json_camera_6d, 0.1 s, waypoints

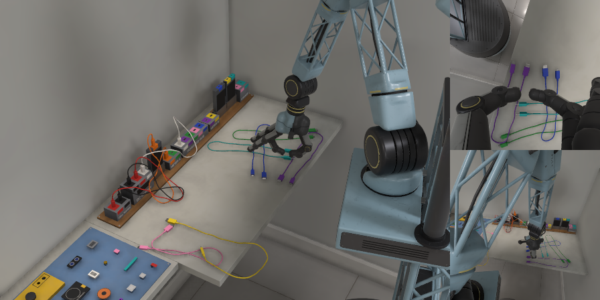R 215 15 2216, -11 82 57, -97 -21 12, 13, tips 0 -19 157, 30 125 157, 0 17 160, -30 125 157. Base. Camera 2290, -2 -79 -61
{"arm": {"position": [0.215, 0.015, 2.216], "rotation": [-0.218, 0.538, -0.814, -0.970, -0.212, 0.120], "gripper": 0.013, "thumb": [0.000, -0.019, 0.157], "index": [0.030, 0.125, 0.157], "middle": [0.000, 0.017, 0.160], "ring": [-0.030, 0.125, 0.157]}, "base": [0.000, 0.000, 0.000]}

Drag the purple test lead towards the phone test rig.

{"arm": {"position": [0.254, 0.028, 2.247], "rotation": [-0.425, 0.533, -0.732, -0.898, -0.349, 0.267], "gripper": 0.013, "thumb": [0.000, -0.019, 0.157], "index": [0.030, 0.124, 0.157], "middle": [0.000, 0.017, 0.160], "ring": [-0.030, 0.124, 0.157]}, "base": [0.000, 0.000, 0.000]}
